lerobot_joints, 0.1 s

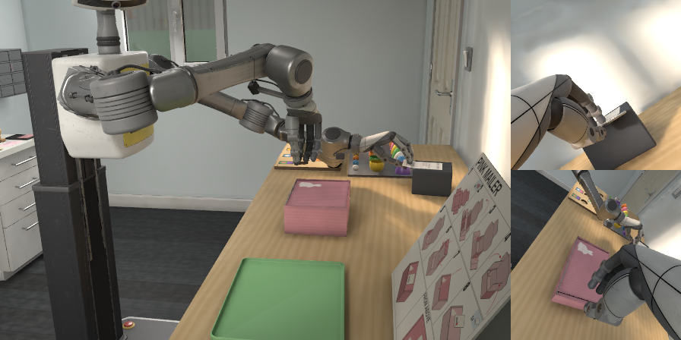R joints 70 70 -54 108 108 -69 -24, 619 -237 1043, -2 -9 -100, 25 96 -9, 22, tips 15 32 134, 25 69 135, 7 70 135, -11 70 131. L joints 53 38 -62 61 -49 -26 121, 897 184 923, 76 -11 -64, -64 9 -76, 4, tips 17 -40 134, 25 -60 136, 6 -61 135, -12 -58 132. Torso joints 694. Base. Camera 747 -1394 1347, -19 94 -28, 98 19 -3
{"right_j1.pos": 70.2, "right_j2.pos": 70.2, "right_j3.pos": -53.9, "right_j4.pos": 107.8, "right_j5.pos": 107.7, "right_j6.pos": -69.4, "right_j7.pos": -23.8, "right_grip.pos": 21, "right_thumb_x.pos": 15.5, "right_thumb_y.pos": 31.6, "right_thumb_z.pos": 133.9, "right_index_x.pos": 24.8, "right_index_y.pos": 69.5, "right_index_z.pos": 135.3, "right_middle_x.pos": 6.5, "right_middle_y.pos": 69.7, "right_middle_z.pos": 135.1, "right_ring_x.pos": -11.2, "right_ring_y.pos": 70.2, "right_ring_z.pos": 131.3, "left_j1.pos": 52.7, "left_j2.pos": 38.0, "left_j3.pos": -62.5, "left_j4.pos": 61.5, "left_j5.pos": -48.5, "left_j6.pos": -26.4, "left_j7.pos": 121.2, "left_grip.pos": 4, "left_thumb_x.pos": 16.8, "left_thumb_y.pos": -40.1, "left_thumb_z.pos": 134.3, "left_index_x.pos": 24.6, "left_index_y.pos": -60.1, "left_index_z.pos": 135.5, "left_middle_x.pos": 6.3, "left_middle_y.pos": -61.2, "left_middle_z.pos": 135.2, "left_ring_x.pos": -11.7, "left_ring_y.pos": -58.3, "left_ring_z.pos": 131.7, "t1.pos": 694.2, "forward.pos": 0.0, "left.pos": 0.0, "turn_left.pos": 0.0}

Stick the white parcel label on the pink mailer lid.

{"right_j1.pos": 70.2, "right_j2.pos": 70.1, "right_j3.pos": -53.9, "right_j4.pos": 107.7, "right_j5.pos": 107.7, "right_j6.pos": -69.4, "right_j7.pos": -23.8, "right_grip.pos": 21, "right_thumb_x.pos": 15.6, "right_thumb_y.pos": 31.5, "right_thumb_z.pos": 133.9, "right_index_x.pos": 24.8, "right_index_y.pos": 69.3, "right_index_z.pos": 135.3, "right_middle_x.pos": 6.6, "right_middle_y.pos": 69.0, "right_middle_z.pos": 135.5, "right_ring_x.pos": -11.3, "right_ring_y.pos": 70.2, "right_ring_z.pos": 131.3, "left_j1.pos": 52.7, "left_j2.pos": 38.0, "left_j3.pos": -62.4, "left_j4.pos": 61.4, "left_j5.pos": -48.6, "left_j6.pos": -26.3, "left_j7.pos": 121.3, "left_grip.pos": 0, "left_thumb_x.pos": 17.8, "left_thumb_y.pos": -44.1, "left_thumb_z.pos": 134.3, "left_index_x.pos": 24.6, "left_index_y.pos": -58.0, "left_index_z.pos": 135.5, "left_middle_x.pos": 6.3, "left_middle_y.pos": -56.2, "left_middle_z.pos": 135.2, "left_ring_x.pos": -11.1, "left_ring_y.pos": -55.3, "left_ring_z.pos": 131.7, "t1.pos": 694.2, "forward.pos": 0.0, "left.pos": 0.0, "turn_left.pos": 0.0}
